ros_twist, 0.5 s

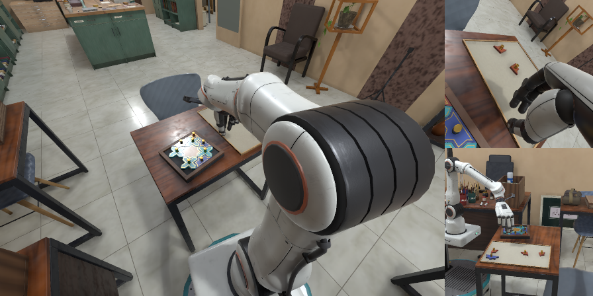R 573 -111 95, 1 -2 -100, 72 -69 2, 20, tips 21 46 177, 34 87 178, 9 87 178, -14 58 94, -30 56 85. Base. Camera 15 126 612, 64 -26 -73, -37 -93 0

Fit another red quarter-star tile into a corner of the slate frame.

twist: {linear: {x: -0.023, y: -0.236, z: -0.006}, angular: {x: 0.03, y: 0.00, z: -0.63}}
gripper: {position: 0.020}
thumb: {thumb_x: 0.000, thumb_y: 0.000, thumb_z: 0.000}
index: {index_x: 0.000, index_y: 0.000, index_z: 0.000}
middle: {middle_x: 0.000, middle_y: 0.000, middle_z: 0.000}
ring: {ring_x: 0.000, ring_y: 0.000, ring_z: 0.000}
little: {little_x: 0.000, little_y: 0.000, little_z: 0.000}
cmd_vel: {linear: {x: 0.000, y: 0.000}, angular: {z: 0.000}}
